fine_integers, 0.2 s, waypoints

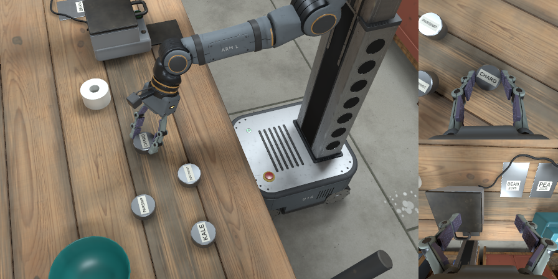R 641 -217 165, 0 0 -100, 0 -100 0, 106. L 608 250 25, 43 25 -87, 50 -87 0, 54. Camera 661 896 940, -18 -54 -82, -96 29 2
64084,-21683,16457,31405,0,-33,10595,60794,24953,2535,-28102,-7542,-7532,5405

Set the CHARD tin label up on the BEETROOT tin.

64095,-21690,16446,31405,0,-16,10597,60502,25233,4307,-28105,-7536,-7525,4236
